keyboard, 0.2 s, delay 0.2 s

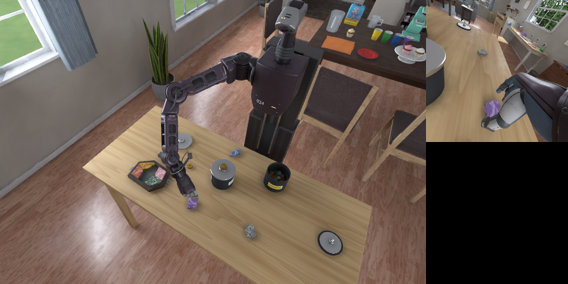R -65 974 538, 21 97 10, 47 -1 -88, 39, tips 13 4 104, 12 74 106, 5 36 62, -8 34 56, -18 33 50. Base. Camera 1049, 2 76 65, 100 -2 0

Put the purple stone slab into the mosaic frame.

> a1 s4 k6 q9 j6 x1
